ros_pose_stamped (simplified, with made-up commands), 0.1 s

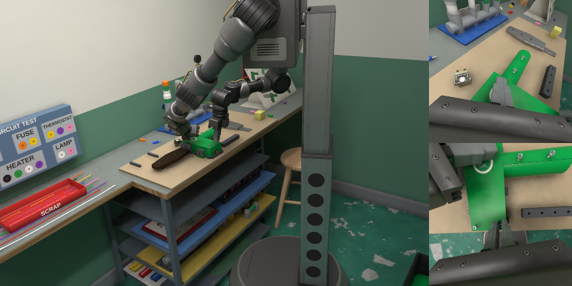R 337 -143 83, 20 -5 -98, -24 -97 0, 8. L 468 -184 79, 2 -80 -60, -100 -2 -1, 0. Base. Camera -134 1411 797, 27 -87 -41, -96 -26 -8
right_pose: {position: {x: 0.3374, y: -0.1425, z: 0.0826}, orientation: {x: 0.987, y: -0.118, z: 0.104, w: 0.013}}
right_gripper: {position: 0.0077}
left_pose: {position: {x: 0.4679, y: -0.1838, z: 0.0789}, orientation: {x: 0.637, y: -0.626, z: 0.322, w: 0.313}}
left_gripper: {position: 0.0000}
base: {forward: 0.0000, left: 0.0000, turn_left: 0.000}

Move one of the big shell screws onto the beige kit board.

right_pose: {position: {x: 0.3382, y: -0.1454, z: 0.1075}, orientation: {x: 0.988, y: -0.118, z: 0.103, w: 0.013}}
right_gripper: {position: 0.0000}
left_pose: {position: {x: 0.4670, y: -0.1809, z: 0.0701}, orientation: {x: 0.642, y: -0.629, z: 0.313, w: 0.307}}
